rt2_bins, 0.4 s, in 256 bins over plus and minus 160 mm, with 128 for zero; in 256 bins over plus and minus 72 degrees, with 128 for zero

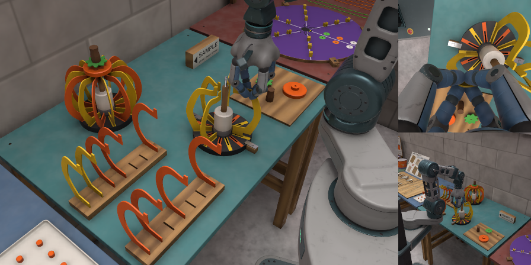R 354 -222 177, 0 0 -100, 62 -78 0, 5, tips 0 -12 156, 11 0 156, 0 12 156, -11 0 157. Base. Camera 249 542 748, 22 -70 -69, -95 -30 1

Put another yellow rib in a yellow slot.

0 128 128 123 128 128 128 255 128 128 128 128 128 128 128 128 128 128 128 128 128 128 128
